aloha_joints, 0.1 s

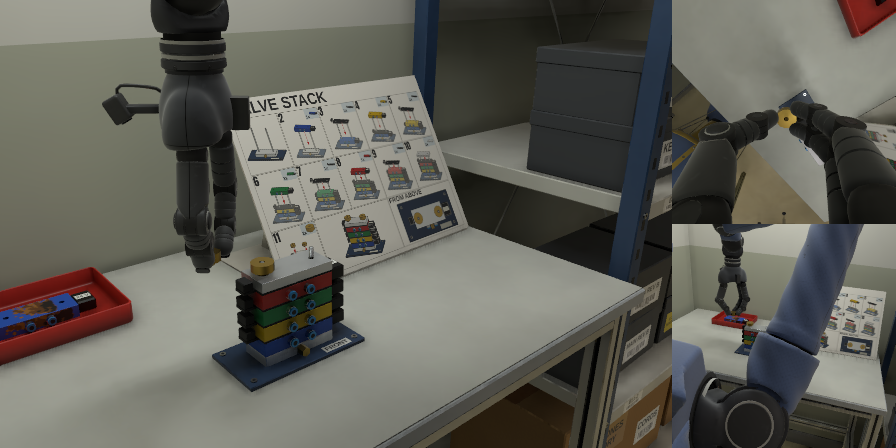R joints 149 19 -124 110 -60 47 -135, 645 -35 174, 1 1 -100, 67 -74 0, 14, tips 0 -19 176, 15 17 178, -15 18 178. Torso joints 412. Base. Camera 152 331 427, 61 -71 -36, -76 -65 0
[2.595, 0.340, -2.168, 1.926, -1.039, 0.816, -2.357, 0.09, 0.000, -0.019, 0.176, 0.015, 0.017, 0.178, -0.015, 0.018, 0.178, 0.412, 0.000, 0.000, 0.000]

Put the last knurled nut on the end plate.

[2.609, 0.420, -2.169, 1.963, -1.121, 0.807, -2.525, 0.00, 0.000, -0.005, 0.171, 0.015, 0.007, 0.174, -0.015, 0.008, 0.174, 0.412, 0.000, 0.000, 0.000]
